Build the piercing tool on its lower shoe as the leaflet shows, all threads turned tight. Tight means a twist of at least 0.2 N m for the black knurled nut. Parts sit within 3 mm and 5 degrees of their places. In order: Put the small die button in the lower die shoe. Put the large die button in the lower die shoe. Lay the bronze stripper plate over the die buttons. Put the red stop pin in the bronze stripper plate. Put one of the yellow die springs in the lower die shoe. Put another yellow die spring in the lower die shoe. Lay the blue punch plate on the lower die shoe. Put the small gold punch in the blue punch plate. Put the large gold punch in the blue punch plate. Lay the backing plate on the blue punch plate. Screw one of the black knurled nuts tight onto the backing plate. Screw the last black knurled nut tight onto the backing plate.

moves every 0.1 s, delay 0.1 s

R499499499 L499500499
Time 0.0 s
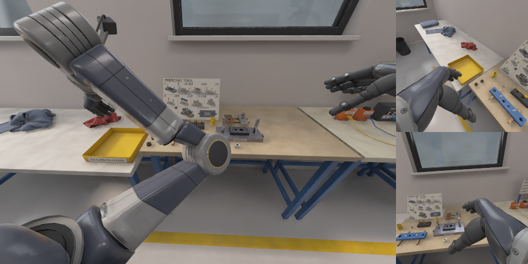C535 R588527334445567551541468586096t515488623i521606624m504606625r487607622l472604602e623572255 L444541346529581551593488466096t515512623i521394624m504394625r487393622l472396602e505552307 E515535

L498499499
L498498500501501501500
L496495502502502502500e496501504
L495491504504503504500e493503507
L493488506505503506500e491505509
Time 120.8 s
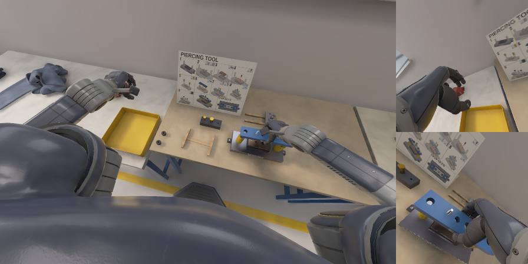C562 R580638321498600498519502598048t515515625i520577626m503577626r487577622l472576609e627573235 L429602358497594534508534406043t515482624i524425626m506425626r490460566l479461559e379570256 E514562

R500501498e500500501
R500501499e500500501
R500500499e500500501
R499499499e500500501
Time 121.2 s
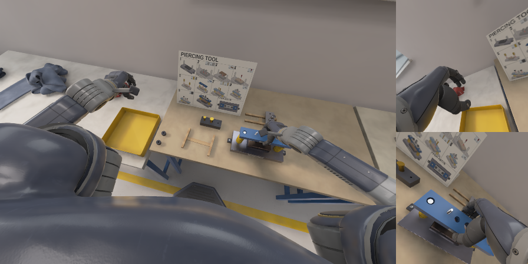C562 R580640320498600498519502598048t516515625i520577626m503577626r487576622l473576609e626575235 L429602358497594534508534406043t515482624i524425626m506425626r490460566l479461559e380570256 E514562

R500499498
R500500498t497542486l500498500e500500500
R500500499e500500501
R499500499e500500502
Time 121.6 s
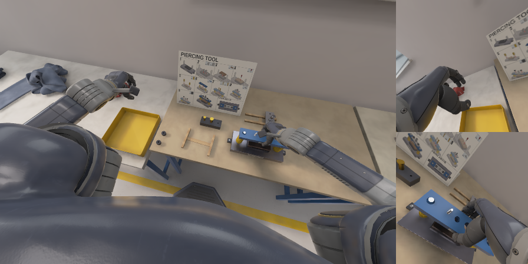C562 R580643320498600498519502598048t516515625i520577626m503577626r487576622l472576609e626576235 L429602358497594534508534406043t515482624i524425626m506425626r490460566l479461559e380570256 E514562

R499500499e501499501
R500500499e500499501
R500499499
R500498498
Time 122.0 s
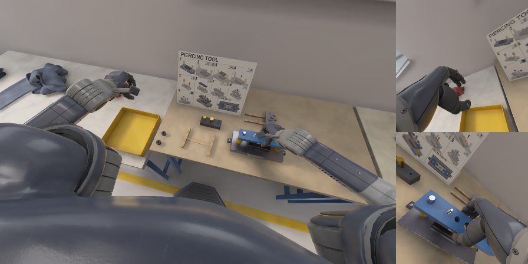C562 R580645321498600498519502598048t516515625i520577626m503577626r487576622l472576609e625578235 L429602358497594534508534406043t515482624i524425626m506425626r490460566l479461559e379570256 E514562

Rt496542486l500497500
hold
hold
R499500499t497532492i501483497m501490498r501496499l501498500
Rt498511498i500494499m500497499r500498500l500499500
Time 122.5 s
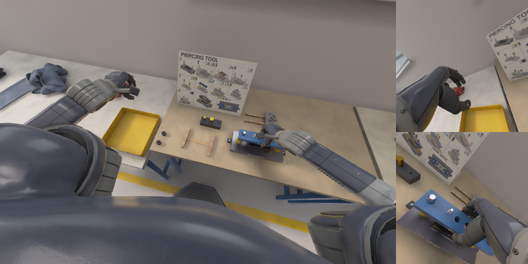C562 R580646320498600498519502598048t515514625i520577626m503577626r487576622l472575609e625579234 L429602358497594534508534406043t515482624i524425626m506425626r490460566l479461559e380570256 E514562

R500499498t500499500i500501500m500501500r500501500l500501500
Rt500498500i500502500m500502500r500502500l500503500
Rt500498500i500503500m500503500r500504500l500504500
Rt500497500i500504500m500504500r500505500l500505500
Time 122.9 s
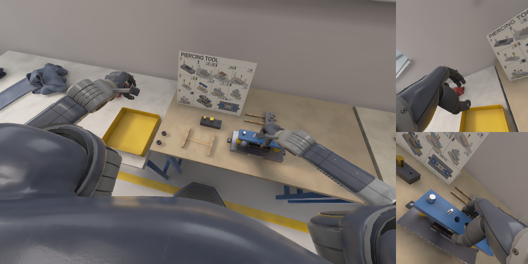C562 R581646321499600499519502598053t516511625i520579626m503579626r488578622l472577609e625578235 L429603358497594534508534406043t515482624i524425626m506425626r490460566l479461559e380570257 E514562

Rt499490499i500511500m500511500r500511500l500512500
Rt499492500i500509500m501508500r500508500l501509500
R500501499t499496500i501504500
R500501499t500501500l500502499
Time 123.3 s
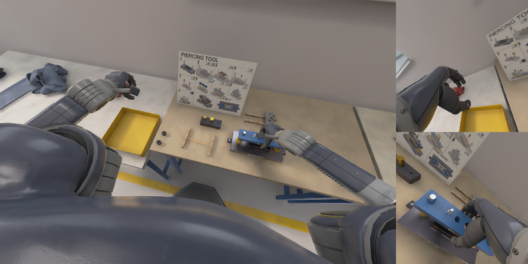C562 R581646321498600498519502598071t515503624i520589626m504588626r487588622l472589609e625578235 L429603358497594534508534406043t515482624i524425626m506425626r490460566l479461559e380570257 E514562

hold
R500500498l500502500
hold
hold
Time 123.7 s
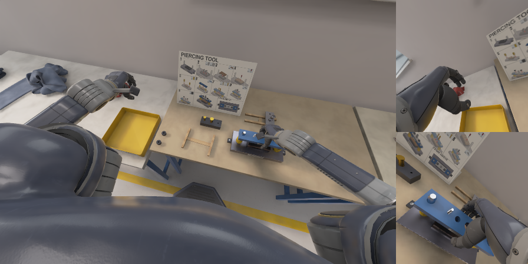C562 R581646321498600498519502598069t515505624i521588626m504588626r487588622l472591608e625579235 L429603358497594534508534406043t515482624i524425626m506425626r490460566l479461559e380570257 E514562

R500483499e505487502
R500466499e508476504
R500456499e509471503
R500452499e508470502
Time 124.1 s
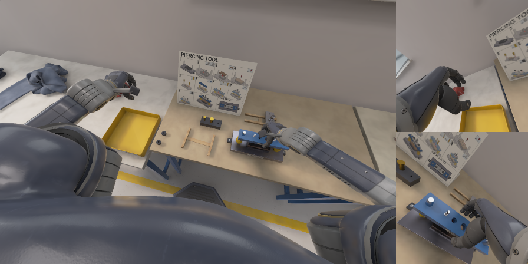C562 R581637321498600498519502598069t515505624i521588626m504588626r487588622l473591609e628570236 L429602358497594534508534406043t515482624i524425626m506425626r490460566l479461559e380570257 E514562

R500451499e507469501
R500454499e505470501
R500465499e503476501
R500476499e502484500
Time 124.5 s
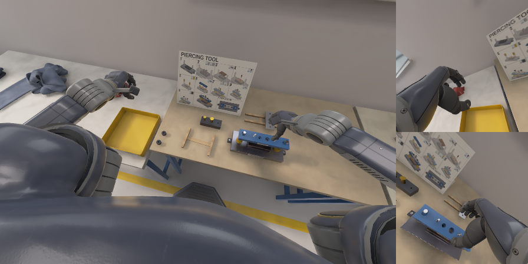C562 R581617321499600499519502598069t515505624i521588626m504588626r487588622l473591609e630558236 L429602358497594534508534406043t515482624i524425626m506425626r490460566l479461559e380570257 E514562

R500486499e501492500 L500500499
R500492499e501495500
R501496499e500498500
Re500499500
